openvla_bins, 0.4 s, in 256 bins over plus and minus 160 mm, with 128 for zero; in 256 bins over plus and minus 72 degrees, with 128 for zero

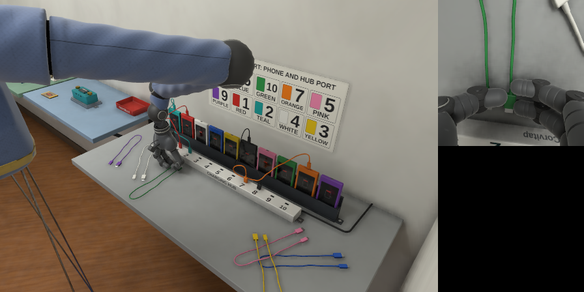R -199 87 1346, 11 81 58, -78 -29 55, 5, tips 0 -16 159, 15 8 159, -15 14 161. Base. Camera 1661, 1 -84 -54

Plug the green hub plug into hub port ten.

128 125 127 128 128 128 0 128 130 127 128 127 127 128 126 127 128 128 128
